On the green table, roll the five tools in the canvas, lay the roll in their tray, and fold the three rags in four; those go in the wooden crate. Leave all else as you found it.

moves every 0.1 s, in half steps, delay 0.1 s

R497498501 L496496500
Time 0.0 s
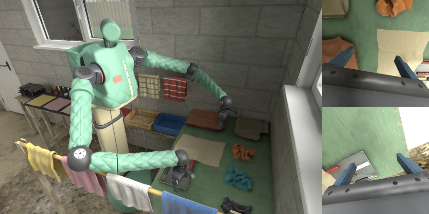C532 R515759439500600500441500419110e395671414 L610754571500600500442500419110e556674684

R497498501
B500499502
L498496499 B501497503
B502495505
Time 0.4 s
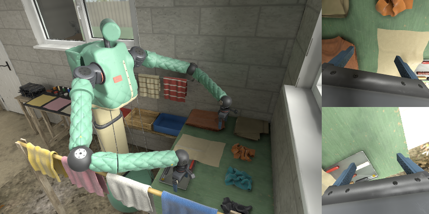C532 R516759440500600500442500419110e395672414 L610754572500600500442500418110e555674685

B502494506
B502493508
B502492508
B502491510
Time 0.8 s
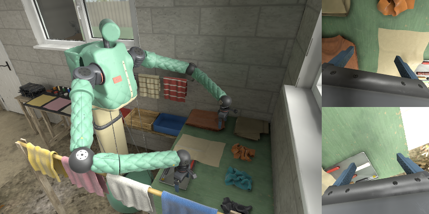C532 R518759439500600500444500417110e398672411 L609754573500600500444500417110e553674685

B503490510
B503490511
B503490511
B503489511
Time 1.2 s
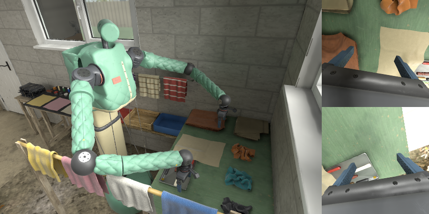C532 R521759439500600500446500416110e401671408 L608754576500600500446500416110e550674686

B503490510
B503490510
B503491510
B502492509
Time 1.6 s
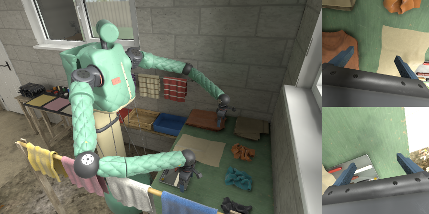C532 R525759439500600500449500414110e407672404 L607754578500600500449500414110e544674687

B502493507
B501494506
B501496505
B501498503
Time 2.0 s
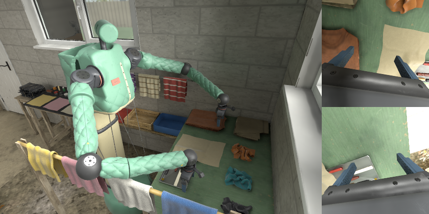C532 R527759439500600500450500413110e409672402 L607754580500600500450500413110e542674687

hold
hold
B500499501
hold
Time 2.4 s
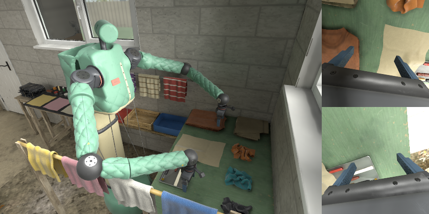C532 R527759439500600500450500413110e410672402 L607754580500600500451500413110e542674687

B500499501
B500498501
B501498502
B501497503
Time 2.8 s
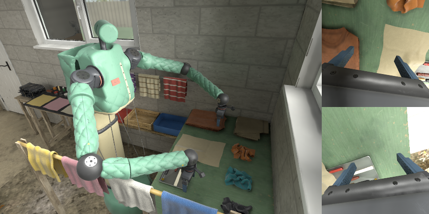C532 R527759439500600500451500413110e410672401 L607754581500600500451500413110e541674687

B501497503
B501497503
B501497504
B501496504
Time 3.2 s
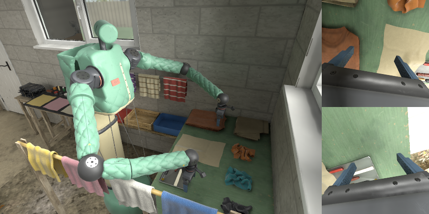C532 R529759439500600500452500412110e412672400 L606754581500600500452500412110e540674687

B501496504
B501496504
B501495505
B501495505
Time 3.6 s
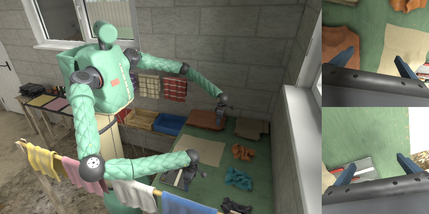C532 R530759440500600500453500412110e413672399 L606754582500600500453500412110e538674688

B502495506
B502495506
B501495506
B501495505
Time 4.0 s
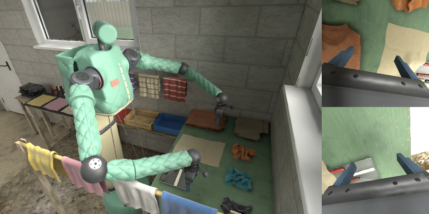C532 R532759440500600500454500411110e416672397 L606754584500600500454500411110e536674688

B502495505
R496496498 B502494506
B501494506
B501494506
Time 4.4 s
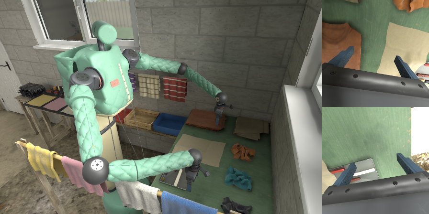C532 R534759440500600500456500410110e419672395 L605754585500600500456500410110e533674688

B502495506
B502495506
B502495505
B501495505
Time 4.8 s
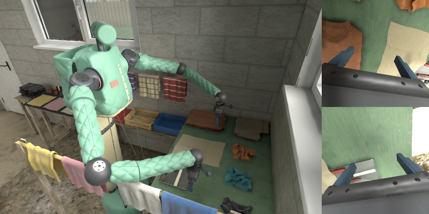C532 R535759440500600500457500410110e421672394 L604754587500600500457500410110e531674688

B501495506
B501495506
B502495505
B502495504
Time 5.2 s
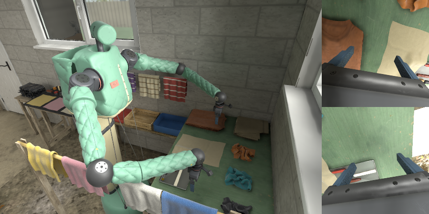C532 R537759441500600500459500409110e423671393 L604754588500600500459500409110e529674689

B501496504
B501496504
B501496504
B501497504
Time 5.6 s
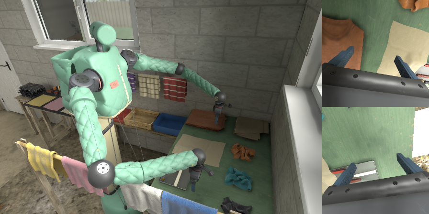C532 R538759441500600500460500408110e426671391 L603754589500600500460500408110e527674689

B501497503
B501497503
hold
B500498502
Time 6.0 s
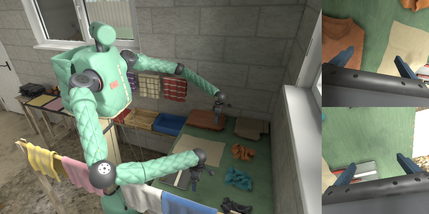C532 R539759441500600500461500408110e427671390 L603754590500600500461500408110e526674689

B500498502
hold
hold
hold
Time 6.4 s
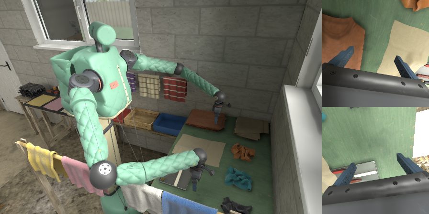C532 R540759441500600500461500408110e428671390 L603754590500600500461500408110e525674689

hold
hold
hold
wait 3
L493494482500514500500
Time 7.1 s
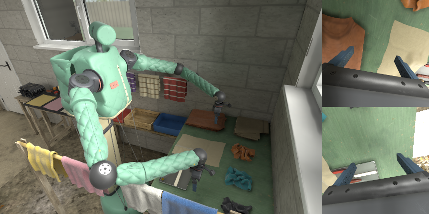C532 R540759441500600500461500408110e428671390 L603754590500600500461500408110e525674689

L488494462500530500500
L486494451500536500500
L488494451500536500500
L487494453500536500500
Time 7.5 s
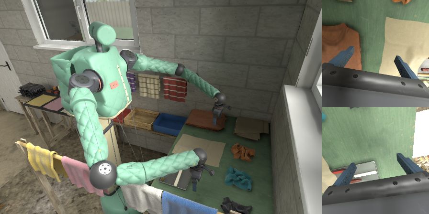C532 R540759441500600500461500408110e427671390 L601753583499600500444500417110e527675685

L487494455501536498500
L487494455501536498500
L487494453500536500500
L487494453500536500500
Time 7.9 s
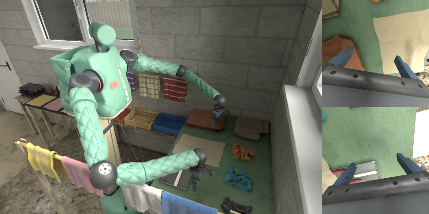C532 R540759441500600500461500408110e428671390 L599753573500600500424500435110e530676680

L487494453500536500500
L486498452500536500500e522504453
L486498452500536500500
L490494452500536500500
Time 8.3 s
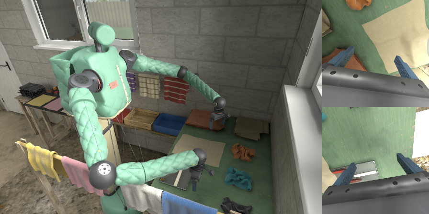C532 R540759441500600500461500408110e428672390 L596753562500600500409500460110e534676672

L489494456500536500500
L487494455500536500500
L487494455500536500500
L489492456498536499500
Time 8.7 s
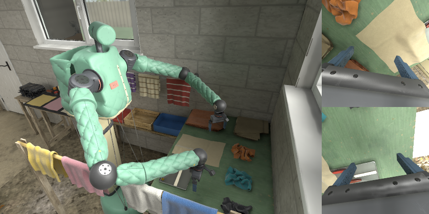C532 R540759441500600500461500408110e428672390 L594752554500600500402500482110e536677667

L487494455498536499500
L487494455500536500500
L487494453500536500500
L488494451500536500500
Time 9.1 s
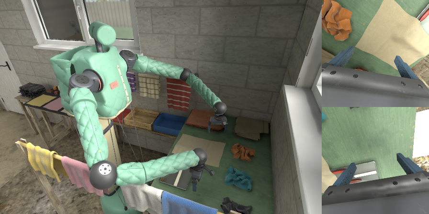C532 R540759441500600500461500408110e428671390 L592752544500600500401500511110e540677658

L489494456501534498500
L487494455501534498500e518496449
L488494458500534500500
L491494470500522500500
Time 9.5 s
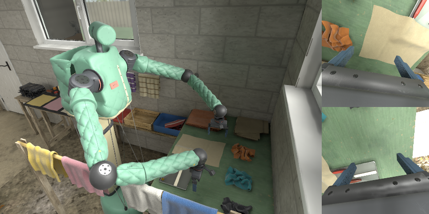C532 R540759441500600500461500408110e428671390 L590751534500600500407500536110e542676651

hold
hold
hold
hold
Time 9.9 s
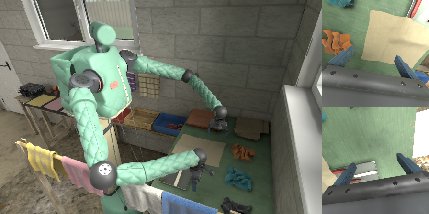C532 R540759441500600500461500408110e428671390 L590751533500600500408500539110e543676650

hold
L496494500
hold
hold
hold
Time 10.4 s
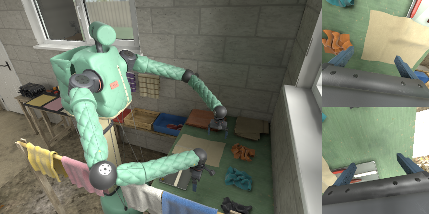C532 R540759441500600500461500408110e427671390 L589751533500600500408500539110e543676650

Re518496508
Re525476502
Re532460501
Re537452501
Re536452502
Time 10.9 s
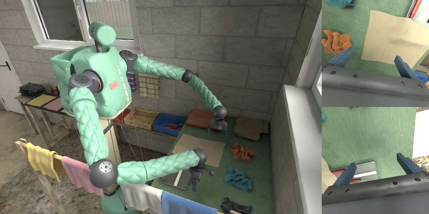C532 R540760440500600500461500408110e429666389 L589751533500600500408500539110e543676650

Re537456505
Re536456507
Re537460510
Re537458510
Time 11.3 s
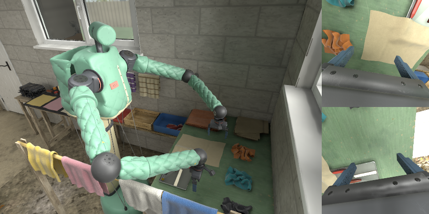C532 R540759441500600500461500408110e434655388 L589751533500600500408500539110e543676650

hold
hold
hold
hold
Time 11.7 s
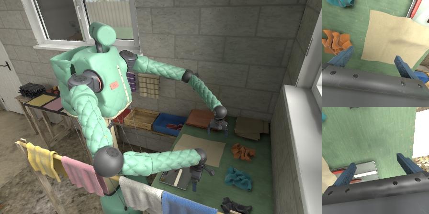C532 R540759441500600500461500408110e437649388 L589751533500600500408500539110e543676650

hold
hold
hold
hold
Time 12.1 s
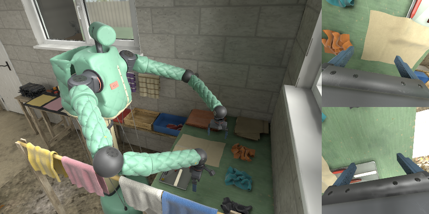C532 R540759441500600500461500408110e437649388 L589751533500600500408500539110e543676650

hold
hold
hold
R508482506500488500500 L503494497
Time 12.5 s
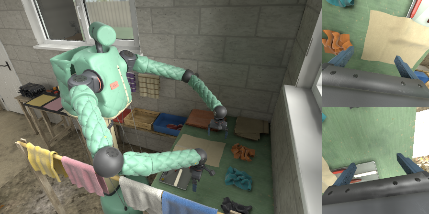C532 R540759441500600500461500408110e437649388 L589751533500600500408500539110e543676650

R519468511500476500500 L509492495
R529460513500470500500e536482518 L512490492
R529464514500470500500 L514490493
R531464513500470500500 L515490491
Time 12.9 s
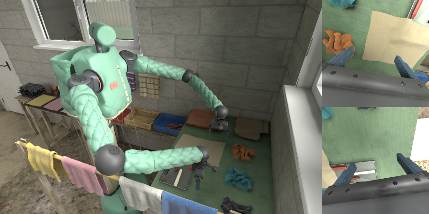C532 R543755442500600500474500404110e440646389 L591750532500600500408500539110e543676649

R529468513500470500500 L513490490
R531472513500470500500 L513490490
R531478513498468499500 L515490491
R533484514498468499500 L515492491
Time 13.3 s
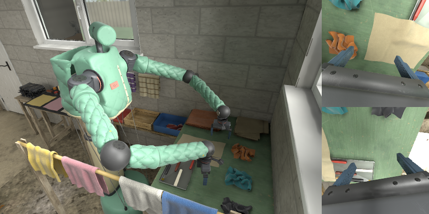C532 R550748445500600500495500400110e445644391 L595748530500600500408500538110e544675646

R535488515500466500500 L515494491
R537490516500466500500e546508535 L516494489
R538492514501466498500e548506536 L516494489
R539490515501466498500 L516494489
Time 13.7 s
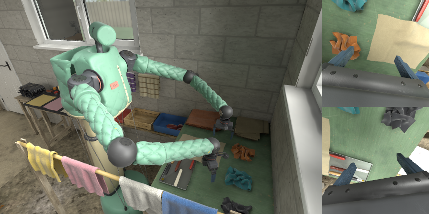C532 R559746448500600500522500403110e453643397 L599747527500600500408500539110e545674641

R539492515500464500500 L516494489
R541490516500464500500 L516490487
R539492515500466500500 L518492488
R541492516498466499500 L518494488
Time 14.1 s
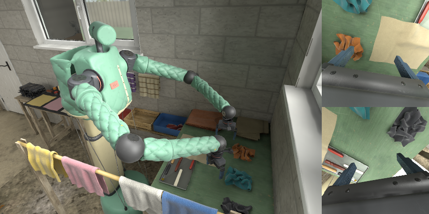C532 R567745450500600500544501410110e458643401 L602747525500600500408500539110e546674639

R543492516498466499500e549512547 L518494488
R545492517501466498500e549512547 L518494488
R546492515501466498500e549514549 L518492488
R546494515500466500500 L519494486
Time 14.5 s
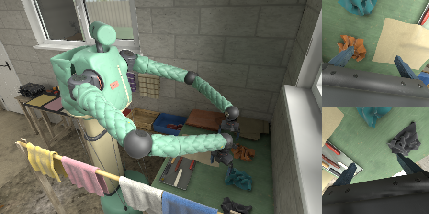C532 R576744453500600500565500424110e466643407 L607746522500600500408500539110e547674634

R548492516498466499500 L520492485
R548496516498466499500 L519496486
R551496518501466498500 L519494486
R551496518501466498500 L520496485
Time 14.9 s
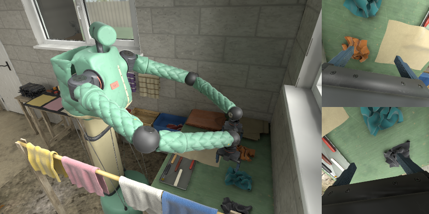C532 R587744456500600500582500442110e473645415 L611746520500600500408500539110e548673630

R548494514498468499500 L519496486e505494448
R530494511498478499500 L510494491
hold
hold
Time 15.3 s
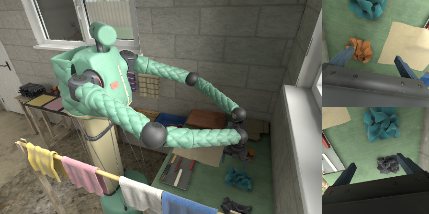C532 R597743460500600500592500461110e480646424 L615746517500600500408500539110e549672625

L494496498
hold
hold
hold
